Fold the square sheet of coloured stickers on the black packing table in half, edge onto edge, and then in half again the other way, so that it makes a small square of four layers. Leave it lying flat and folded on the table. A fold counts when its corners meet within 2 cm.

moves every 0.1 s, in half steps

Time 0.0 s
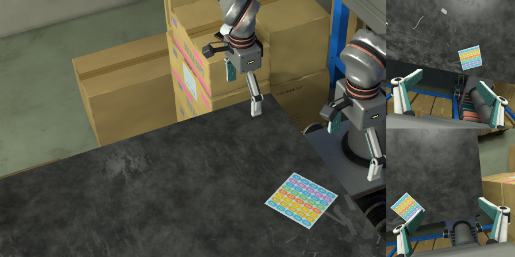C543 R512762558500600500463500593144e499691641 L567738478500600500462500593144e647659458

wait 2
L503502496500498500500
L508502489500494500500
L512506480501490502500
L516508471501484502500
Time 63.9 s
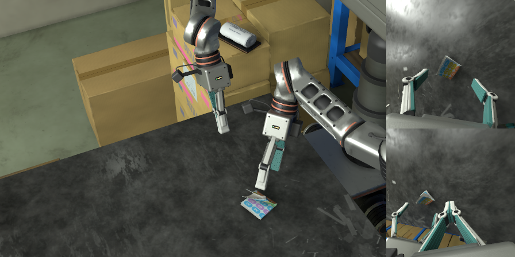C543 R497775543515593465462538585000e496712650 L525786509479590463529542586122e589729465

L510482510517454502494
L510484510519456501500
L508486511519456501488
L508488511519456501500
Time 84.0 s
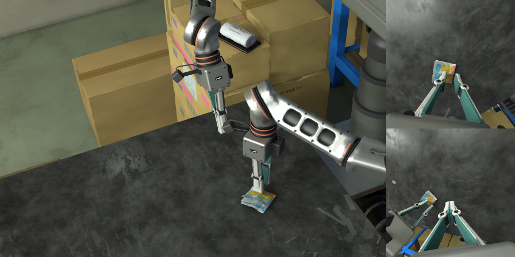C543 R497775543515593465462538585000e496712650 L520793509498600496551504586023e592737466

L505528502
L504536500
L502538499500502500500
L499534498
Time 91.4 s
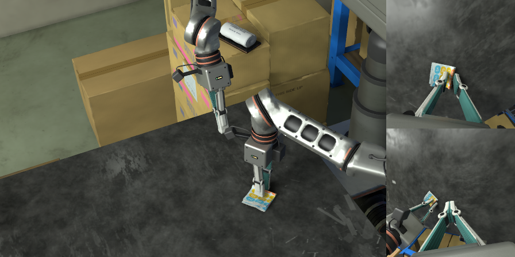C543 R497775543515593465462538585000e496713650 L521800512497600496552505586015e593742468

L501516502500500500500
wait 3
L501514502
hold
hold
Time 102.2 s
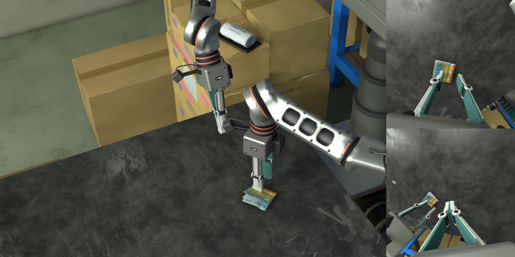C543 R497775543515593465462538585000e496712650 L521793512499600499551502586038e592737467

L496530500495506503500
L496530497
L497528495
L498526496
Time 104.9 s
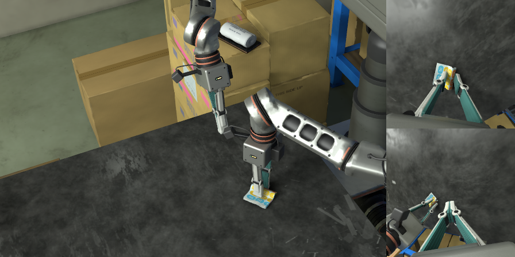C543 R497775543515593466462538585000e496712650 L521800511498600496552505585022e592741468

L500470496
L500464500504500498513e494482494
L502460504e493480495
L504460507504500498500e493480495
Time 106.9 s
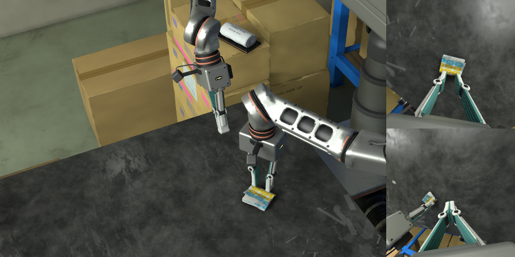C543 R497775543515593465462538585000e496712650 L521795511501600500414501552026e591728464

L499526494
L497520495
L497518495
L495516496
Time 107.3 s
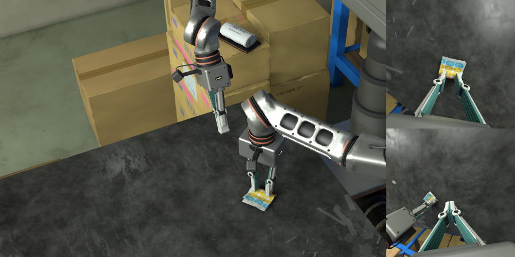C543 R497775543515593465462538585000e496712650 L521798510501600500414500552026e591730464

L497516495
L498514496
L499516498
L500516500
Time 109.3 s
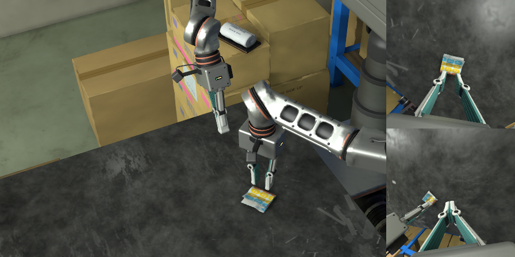C543 R497775543515593465462538585000e496712650 L521791510500600500414500552026e591726463

hold
R500500500500500500536 L502474499500500500522e503492496
R500500500500500500540 L505444497500500500540
R500500500500500500540 L517410493500500500540
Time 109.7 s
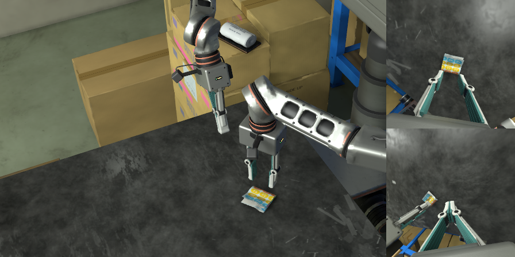C543 R497775543515593465462538585005e496712650 L521786510500600500414500552057e591724462

R500500500500500500540 L530390488500500500540
R500500500500500500540 L545380482500500500540
R500500500500500500540 L556380477500500500540
R500500500500500500540 L558396477501500497538
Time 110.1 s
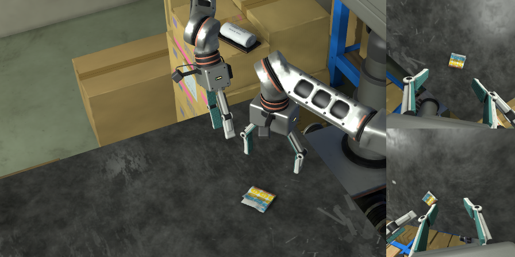C543 R497775543515593465462538585089e496712650 L528766507499600500414499552125e595712458

R500500500500500500540 L552416479501500497500e539448479
R500500500500500500540e501508497 L534448488
R500500500500500500536e500504500 L519474492
Re500506500
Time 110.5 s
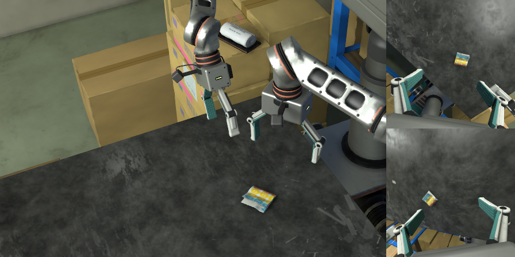C543 R497775543515593466462538585144e496713650 L534758504500600500414500552144e600706454

hold
R500500500
hold
hold
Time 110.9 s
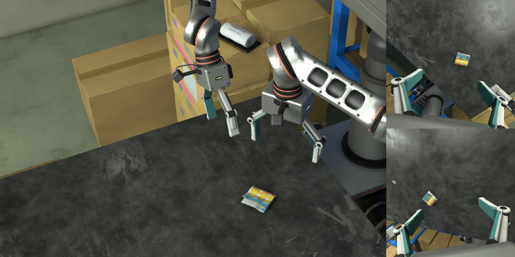C543 R497775543515593465462538585144e496713650 L534758504500600500414500552144e601705454

hold
hold
hold
hold
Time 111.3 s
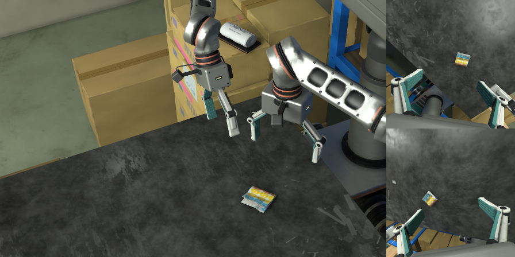C543 R497775543515593465462538585144e496713650 L534758504500600500414500552144e600705454

done
